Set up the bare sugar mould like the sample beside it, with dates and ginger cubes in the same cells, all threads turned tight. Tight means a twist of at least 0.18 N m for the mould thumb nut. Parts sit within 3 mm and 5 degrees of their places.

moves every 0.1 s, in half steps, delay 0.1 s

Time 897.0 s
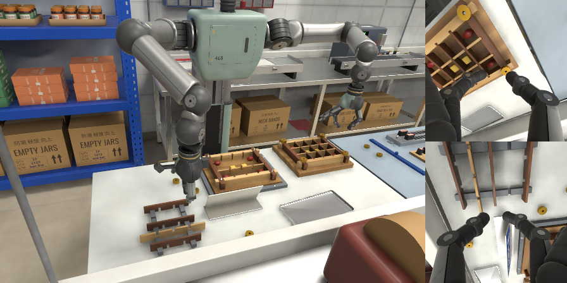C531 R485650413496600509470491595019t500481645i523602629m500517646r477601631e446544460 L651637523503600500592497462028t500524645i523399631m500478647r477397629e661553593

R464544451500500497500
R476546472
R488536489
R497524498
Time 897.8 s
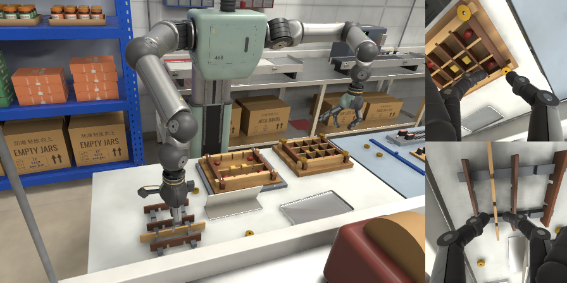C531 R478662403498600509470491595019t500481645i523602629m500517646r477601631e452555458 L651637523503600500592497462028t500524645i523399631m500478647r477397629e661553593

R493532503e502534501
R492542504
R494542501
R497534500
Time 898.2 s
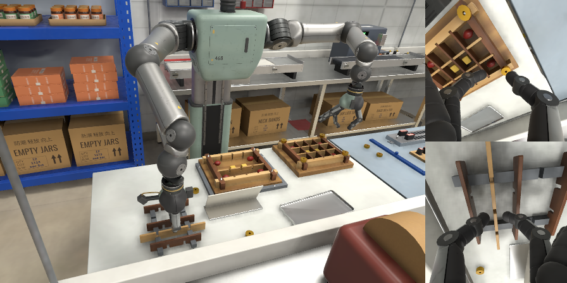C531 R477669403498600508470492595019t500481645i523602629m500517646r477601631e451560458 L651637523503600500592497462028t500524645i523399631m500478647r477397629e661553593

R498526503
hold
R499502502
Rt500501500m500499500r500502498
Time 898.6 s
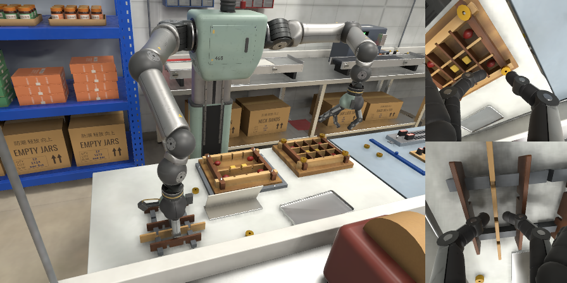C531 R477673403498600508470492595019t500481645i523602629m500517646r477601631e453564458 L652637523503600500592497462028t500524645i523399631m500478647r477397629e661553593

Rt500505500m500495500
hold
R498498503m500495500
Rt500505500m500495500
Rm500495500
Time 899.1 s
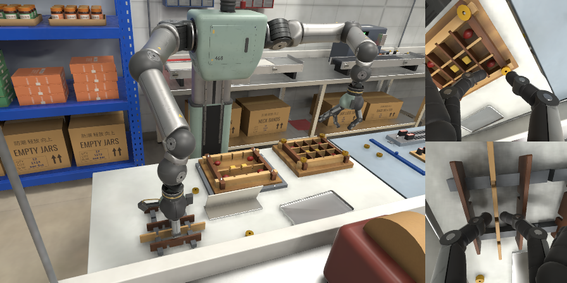C531 R477673403498600508470492595010t500485645i523602629m500513646r477600631e453564458 L652637523503600500592497462028t500524645i523399631m500478647r477397629e661553593

Rt500504500m500495500
Rt500505500m500495500
Rt500501500m500498499
Rt500505498i500498502m500491496r500501499
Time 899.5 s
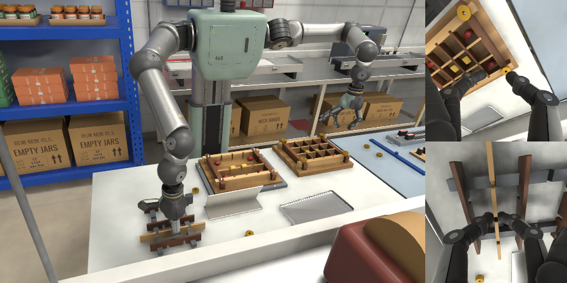C531 R477673403498600508470492595002t500489645i523602629m500509647r477600631e453564458 L652637523503600500592497462028t500524645i523399631m500478647r477397629e661553593

Rt500509496i500495504m500484492r500498502
Rt500512494i500494505m500481490r500494504
Ri500494505r500493505
Rt500512494i500494505m500481490r500494505
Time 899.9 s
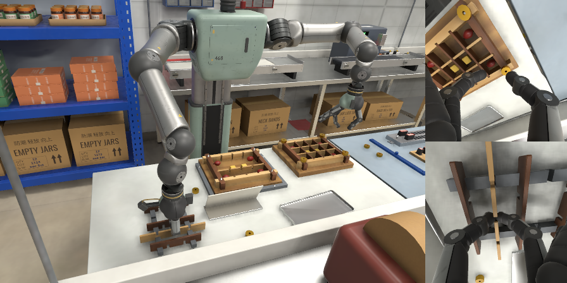C531 R477673403498600508470492595000t500490645i523598632m500507646r477597634e453564458 L652637523503600500592497462028t500524645i523399631m500478647r477397629e661553593

Ri500493505r500493504
Ri500493504r500493504
Ri500493504r500493504
Ri500493504r500493504
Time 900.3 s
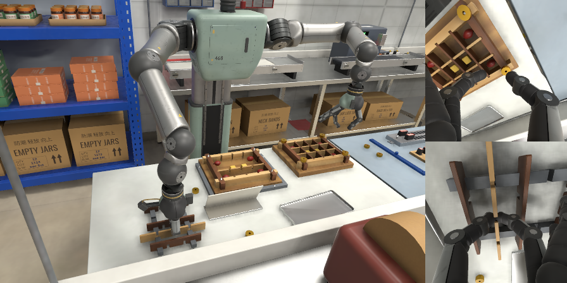C531 R477673403498600508470492595000t500490644i523591638m500507646r477588640e453564458 L652637523503600500592497462028t500524645i523399631m500478647r477397629e661553593

Ri500493504r500493504
Ri500493504r500494503
R496498502i500493503r500496502
hold
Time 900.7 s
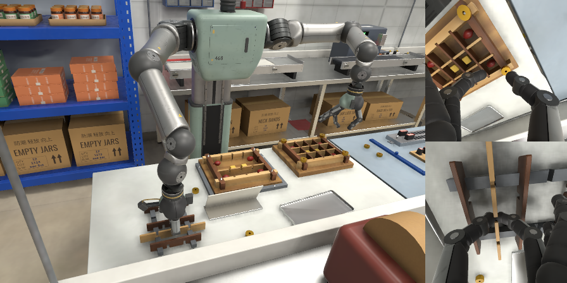C531 R477673403498600508470492595000t500490644i523583643m500507646r477581644e453564458 L652637523503600500592497462028t500524645i523399631m500478647r477397629e661553593

hold
hold
R498478503
R499452504
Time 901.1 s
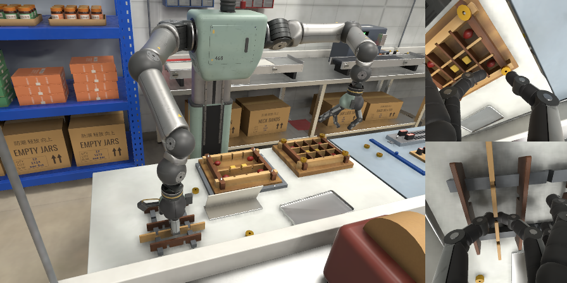C531 R477673403498600508470492595000t500490644i523578645m500507646r477579645e453564458 L652637523503600500592497462028t500524645i523399631m500478647r477397629e661553593

R501430508
R504416515
R515412533
R528420553
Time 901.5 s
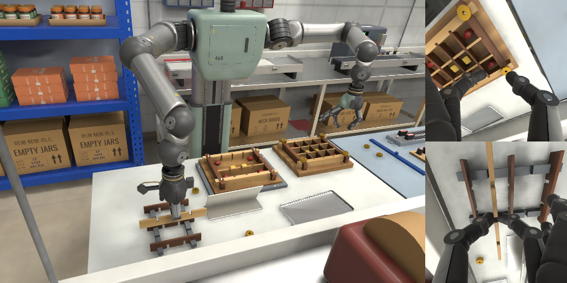C531 R478657405498600508470492595000t500490644i523578645m500507646r477579645e447555459 L651637523503600500592497462028t500524645i523399631m500478647r477397629e661553593

R537440571
R546458583
R551476589e485480507
R553490590e500478503
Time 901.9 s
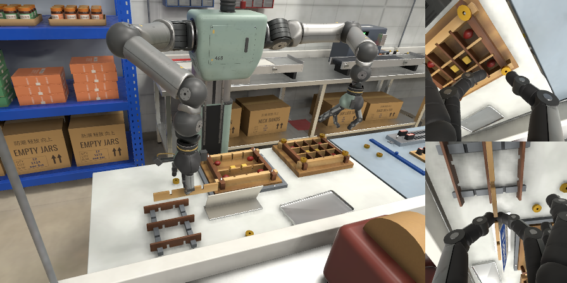C531 R488645421498600507470493595000t500490644i523578645m500507646r477579645e439547461 L651637523503600500592497462028t500524645i523399631m500478647r477397629e661553593

R553498590e510482500
R555500592
R555500594
R552500592
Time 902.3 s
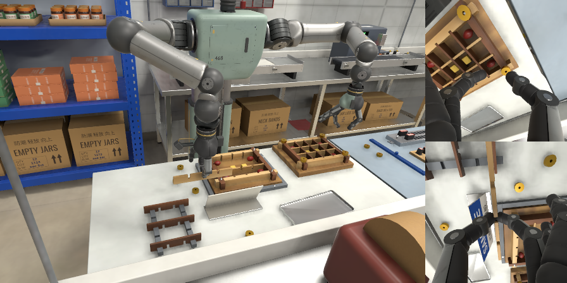C531 R501645441498600507470492595000t500490644i523578645m500507646r477579645e439543462 L652637523503600500592497462028t500524645i523399631m500478647r477397629e661553593

R552500592
R553500590
R553498590e549500491
R555500592e562482493
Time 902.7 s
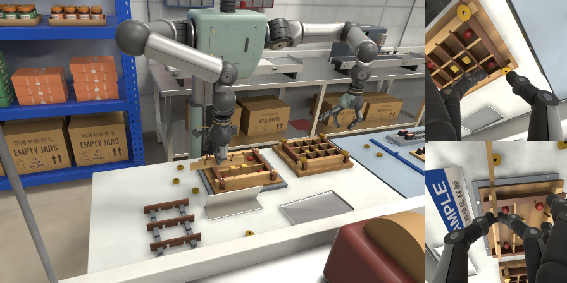C531 R513645460498600507470492595000t500490644i523578645m500507646r477579645e446544460 L652637523503600500592497462028t500524645i523399631m500478647r477397629e661553593

R553502593e568482495
R550508591e568502495
R548518587e572518496
R547530581e574528497
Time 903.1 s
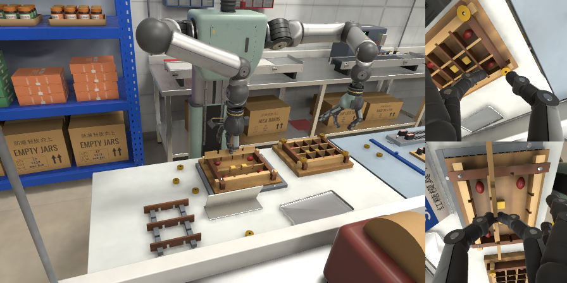C531 R525646480498600507470492595000t500490644i523578645m500507646r477579645e460542458 L652637523503600500592497462028t500524645i523399631m500478647r477397629e661553593

R537544561501500498500e566534501
R522552541e544540500
R509544521
R500534507
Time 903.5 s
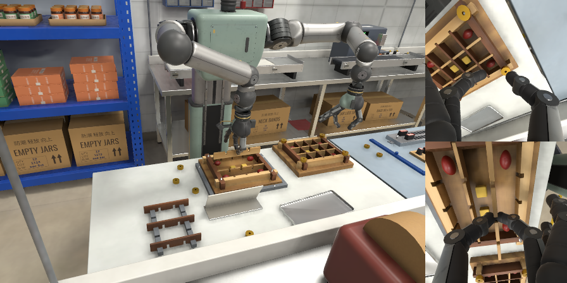C531 R533656492498600508470492595000t500490644i523578645m500507646r477579645e474549458 L652637523503600500592497462028t500524645i523399631m500478647r477397629e661553593

R497518500
hold
hold
hold
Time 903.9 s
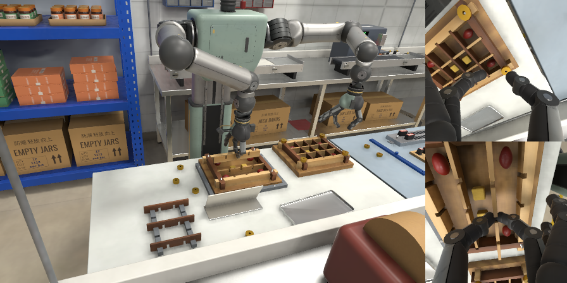C531 R533660492498600508470492595000t500490644i523578645m500507646r477579645e476553458 L651637523503600500592497462028t500524645i523399631m500478647r477397629e661553593

R497498500500500497500
R496498499501500496500
R496500499502500494500
R497502500
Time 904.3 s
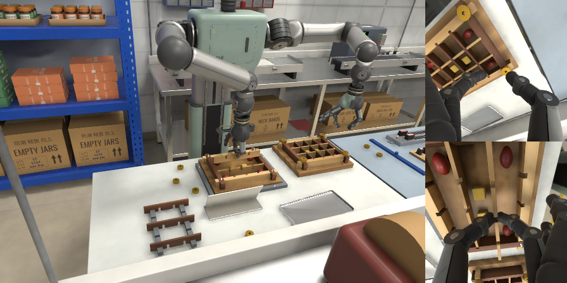C531 R533660492500600509470492595000t500490644i523578645m500507646r477579645e474553458 L652637523503600500592497462028t500524645i523399631m500478647r477397629e661553593

hold
R499502502
R499502502
R496502505
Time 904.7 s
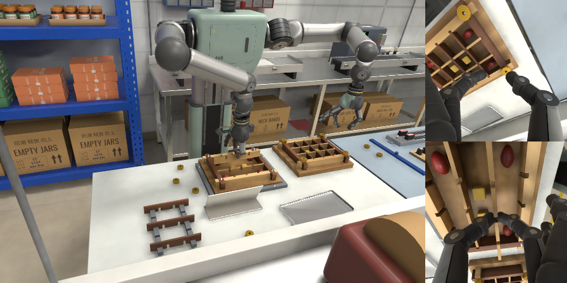C531 R533660492501600509470492595000t500490644i523578645m500507646r477579645e473554458 L652637523503600500592497462028t500524645i523399631m500478647r477397629e661553593

R495502504
R497504500
R498506499
R500506500
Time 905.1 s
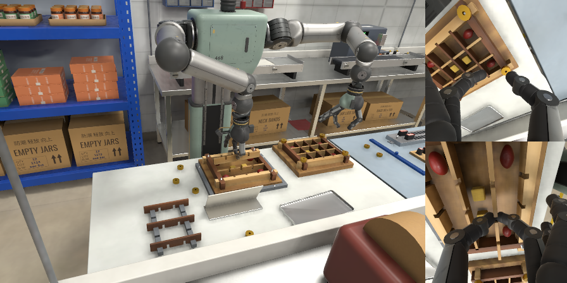C531 R533661492501600509470492595000t500490644i523578645m500507646r477579645e473555458 L652637523503600500592497462028t500524645i523399631m500478647r477397629e661553593

R500504500499500502500
R496504502
R495506504499500504500
R498508503
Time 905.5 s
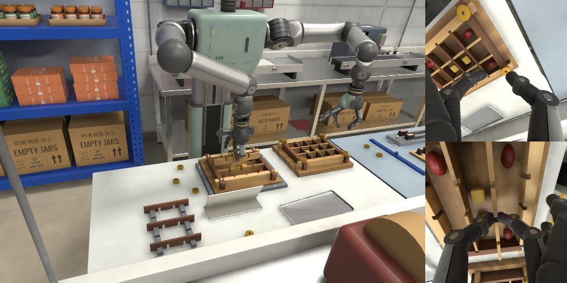C531 R533663492500600509470492595000t500490644i523578645m500507646r477579645e474556458 L652637523503600500592497462028t500524645i523399631m500478647r477397629e661553593

R500508500499500502500
R500510500
R497510500
R496508502
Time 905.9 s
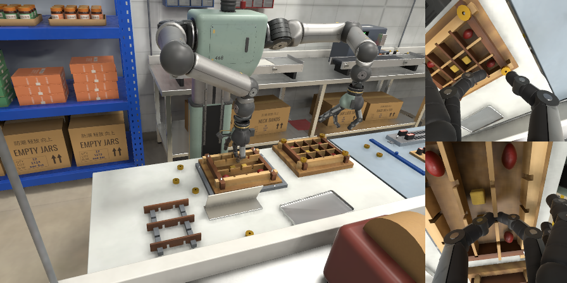C531 R533665492498600508470492595000t500490644i523578645m500507646r477579645e476557458 L652637523503600500592497462028t500524645i523399631m500478647r477397629e661553593

R499508502
R499510502
R499510502
R497506500
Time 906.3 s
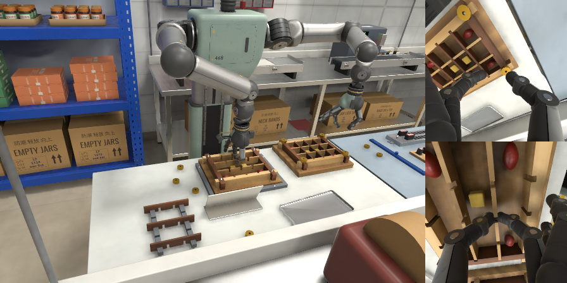C531 R533667492499600508470492595000t500490644i523578645m500507646r477579645e477559458 L652637523503600500592497462028t500524645i523399631m500478647r477397629e661553593

R497504500
hold
hold
hold
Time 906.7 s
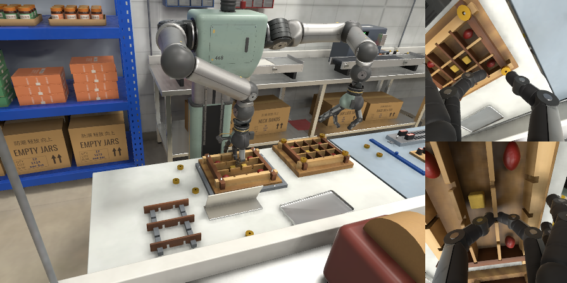C531 R533668492499600508470492595000t500490644i523578645m500507646r477579645e477559458 L652637523503600500592497462028t500524645i523399631m500478647r477397629e661553593

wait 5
Rt500506498m500490496
Rt500501500m500499500
Rt500499500m500501500
hold
Rt500499499m500500499
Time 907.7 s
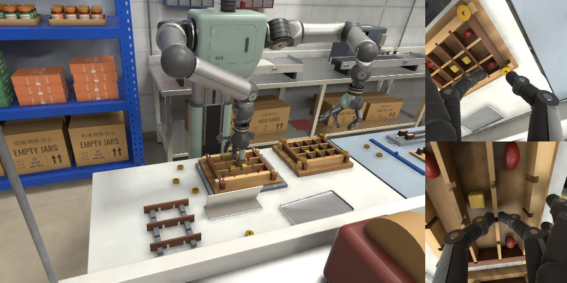C531 R533668492499600508470492595002t500489645i523578645m500509647r477579645e477559458 L652637523503600500592497462028t500524645i523399631m500478647r477397629e661553593

Rt500498500i500502499m500501500r500502499
Rt500496500i500503499m500504500r500503499
Rt500495500m500505500
Rt500497500i500508496m500504500r500507496
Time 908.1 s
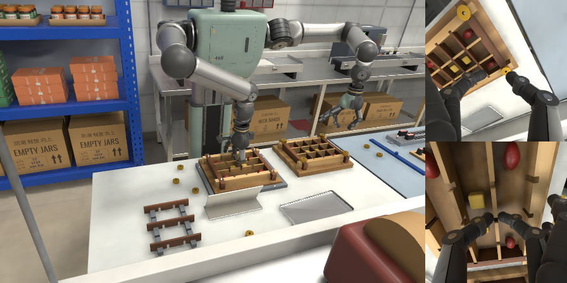C531 R533668492499600508470492595007t500487644i523580644m500511646r477581644e477560458 L652637523503600500592497462028t500524645i523399631m500478647r477397629e661553593

Rt500499500i500513493m500502500r500512493
R497486500i500514492r500513492
R496466502i500512492r500512492
R491452496t500496500i500510492m500504500r500510492
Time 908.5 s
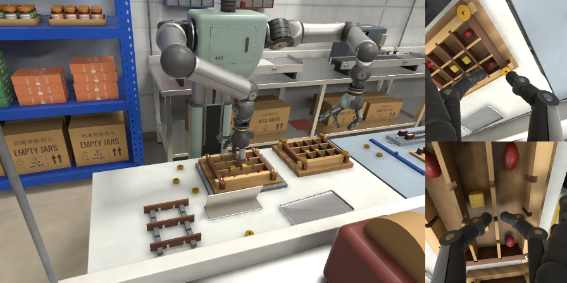C531 R533666492499600508470492595012t500485644i523593637m500514646r477593637e476559458 L652637523503600500592497462028t500524645i523399631m500478647r477397629e661553593

R479446485i500507494r500507494
R460452466i500505496m500503500
R441462445r500503497
R426476432i500501499
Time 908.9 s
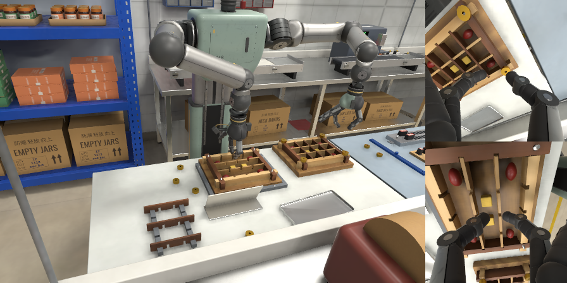C531 R527656487499600508470492595018t500481644i523602630m500517646r477600631e469551458 L652637523503600500592497462028t500524645i523399631m500478647r477397629e661553593

R416486422r500503497e404476507
R413494419r500504496
R411496415499500502500
R411498415r500503497
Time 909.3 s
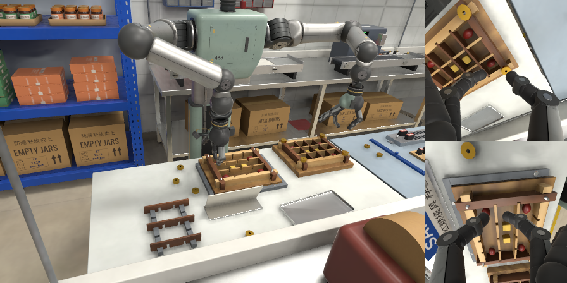C531 R509653469499600508470492595019t500481644i523602629m500517647r477600632e447546459 L651637522503600500592497462028t500524645i523399631m500478647r477397629e661553593

R412498417
R410500417e439490523
R410500417r500503498
R413502419
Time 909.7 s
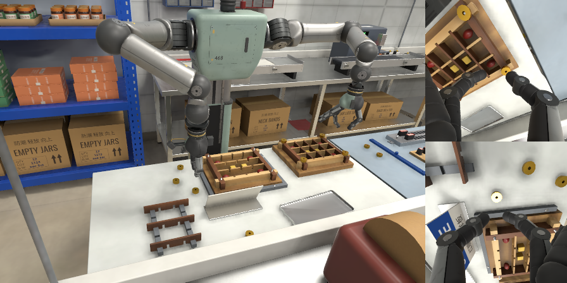C531 R489653451498600508470492595019t500481644i523602629m500517647r477599632e431545464 L652637523503600500592497462028t500524645i523399631m500478647r477397629e661553593

R419508424r500503497
R431514435
R443522446r500501499
R463526466e500528497
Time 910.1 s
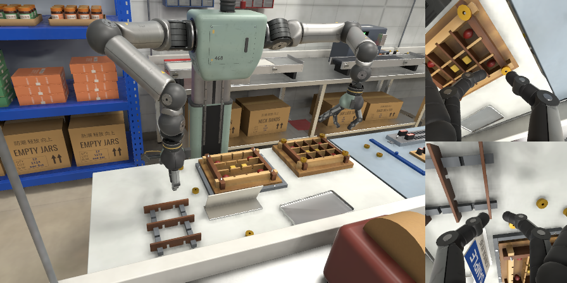C531 R472656435498600508470491595019t500481644i523602629m500517647r477602629e423546468 L651637522503600500592497462028t500524645i523399631m500478647r477397629e661553593

R482528484e500528497
R492522497
hold
R499500502
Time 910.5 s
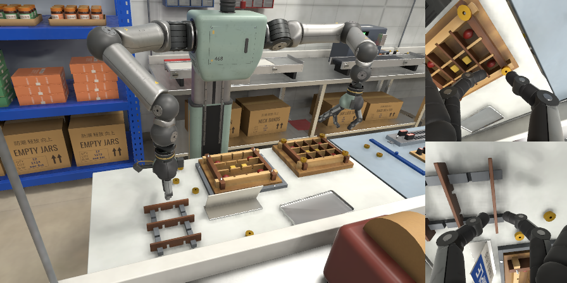C531 R469661431498600508470491595019t500481644i523602629m500517646r477603629e422551468 L651637523503600500592497462028t500524645i523399631m500478647r477397629e661554593

R499500502
hold
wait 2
R502498501
hold
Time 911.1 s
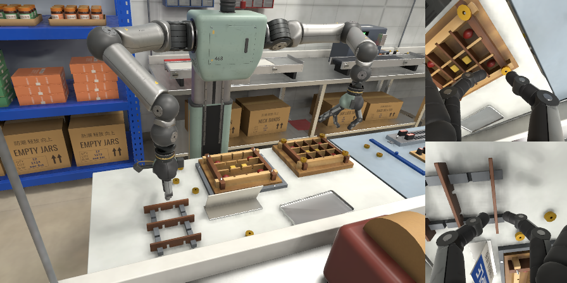C531 R469661431498600508470492595019t500481644i523602629m500517647r477603629e422551468 L651637522503600500592497462028t500524645i523399631m500478647r477397629e661553593

hold
hold
R496514502
R496530502
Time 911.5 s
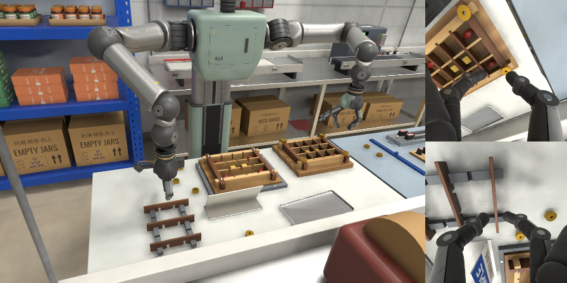C531 R469662431498600508470492595019t500481644i523602629m500517647r477603629e423551467 L651637523503600500592497462028t500524645i523399631m500478647r477397629e661553593

R496540502
R496542502
R499534502
R499524502499500502500
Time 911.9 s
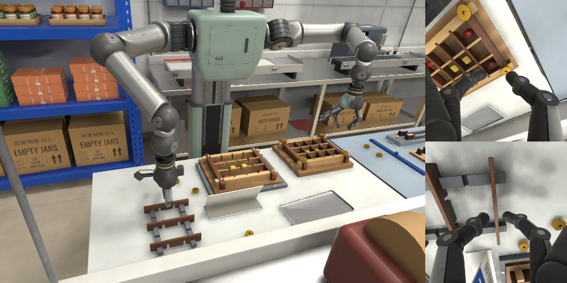C531 R468670431498600508470492595019t500481644i523602629m500517647r477603629e424555466 L651637522503600500592497462028t500524645i523399631m500478647r477397629e661553593

R499512502
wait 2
Rt500501500m500498500
Rt500504500m500495500
hold
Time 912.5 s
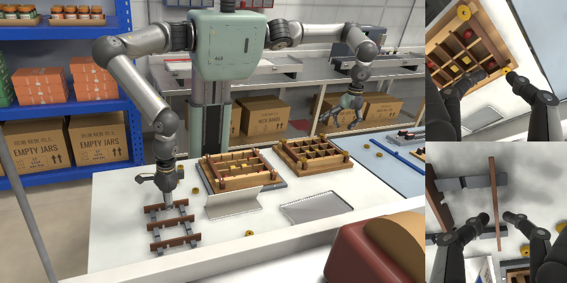C531 R468673431497600508470492595019t500481644i523602629m500517646r477603629e425557466 L651637523503600500592497462028t500524645i523399631m500478647r477397629e661553593

Rt500504500m500495500
Rt500504500m500495500
Rt500504500m500495500
Rt500504501m500495500
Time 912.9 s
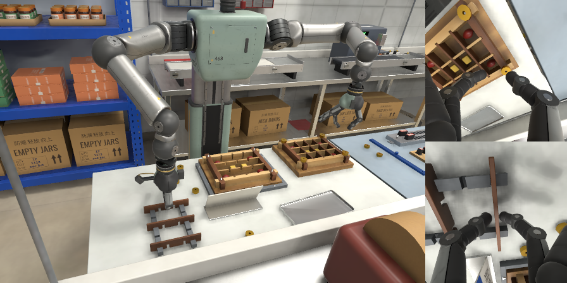C531 R468673431497600508470492595009t500485644i523602629m500511647r477603629e425557466 L651637523503600500592497462028t500524645i523399631m500478647r477397629e661553593

Rt500504501m500495500
Rt500499500m500498499
Rt500504498i500498502m500492496r500498502
Rt500509495i500495504m500485492r500494505
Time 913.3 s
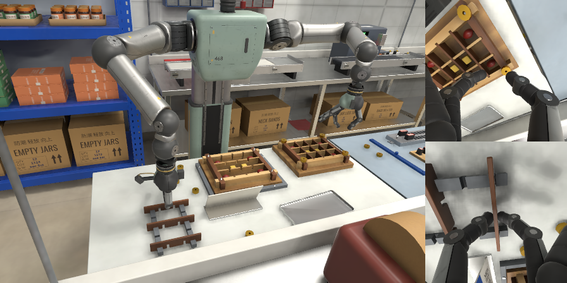C531 R468673431497600508470492595003t500488645i523602629m500509647r477603629e425557466 L651637523503600500592497462028t500524645i523399631m500478647r477397629e661553593

Rt500512494i500494505m500482490
Ri500494505r500494505
Rt500511495i500494505m500482491r500494505
Ri500493505r500493505
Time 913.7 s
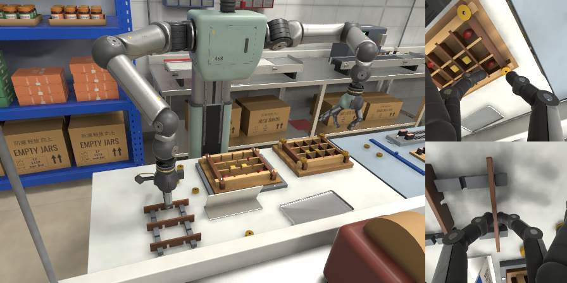C531 R468673431497600508470492595001t500489644i523597634m500507646r477597634e425557466 L651637523503600500592497462028t500524645i523399631m500478647r477397629e661553593

Ri500493505r500493505
Ri500493504r500494504
R499494502i500493504r500494504
R499478502i500493504
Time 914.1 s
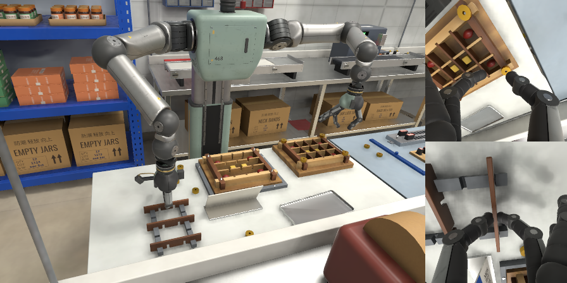C531 R468673431497600508470492595001t500489644i523589640m500507646r477589640e425557466 L651637523503600500592497462028t500524645i523399631m500478647r477397629e661553593

R500458503t500511495i500493504
R509446511
R520444524500496500500
R537454541500478500500
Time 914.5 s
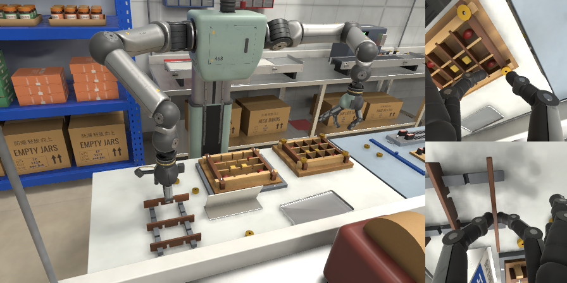C531 R469665432497600507470492595000t500489644i523581644m500507646r477585642e423553467 L651637522503600500592497462028t500524645i523399631m500478647r477397629e661553593

R554464554502458501500e525474489
R566474563502442501500e539472484
R568484567500434500500
R568490569500430500500
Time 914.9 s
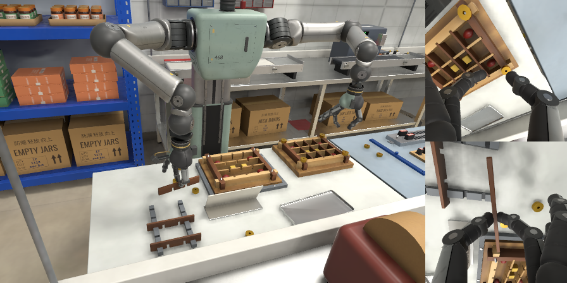C531 R481657442495600507445492583000t500489644i523580645m500507646r477585642e427547465 L651637522503600500592497462028t500524645i523399631m500478647r477397629e661553593

R568490569500430500500
R567492568502430501500
R565492567502430501500
R567494568500428500500e578486485
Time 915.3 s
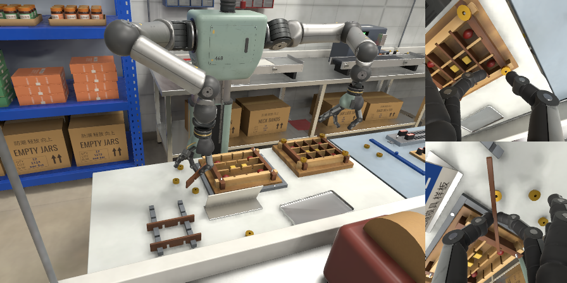C531 R496655457492600503410491543000t500489644i523580645m500507646r477585642e439545461 L651637523503600500592497462028t500524645i523399631m500478647r477397629e661553593

R567496568500432500500e585488488
R565496567500434500500e589492493
R563500566501438498500e586498498
R556506558501458498500
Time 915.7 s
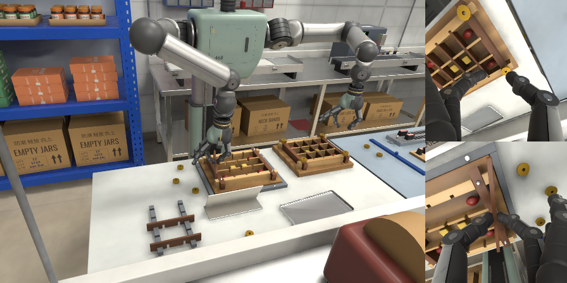C531 R511654472491600498401491490000t500489644i523580645m500507646r477585642e458542459 L652637523503600500592497462028t500524645i523399631m500478647r477397629e661553593

R546512549500480500500
R528518530500492500500
R512522514501498498500m500483492
R501516506
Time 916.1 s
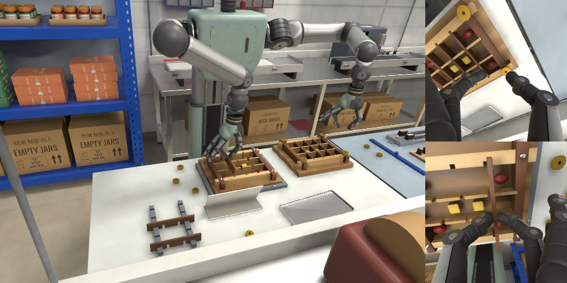C531 R522657482491600497405491470000t500489644i523580645m500507646r477585642e472544459 L652637523503600500592497462028t500524645i523399631m500478647r477397629e661553593

hold
hold
hold
hold
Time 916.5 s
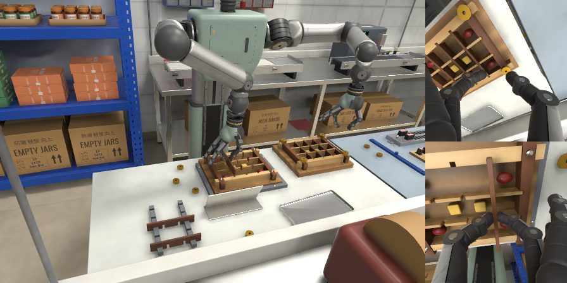C531 R523659482492600497405491470000t500489644i523580645m500507646r477585642e473546458 L651637522503600500592497462028t500524645i523399631m500478647r477397629e661553593

R497498500503500502500
R497500498506500502500
R497502500506500502500
R497504500
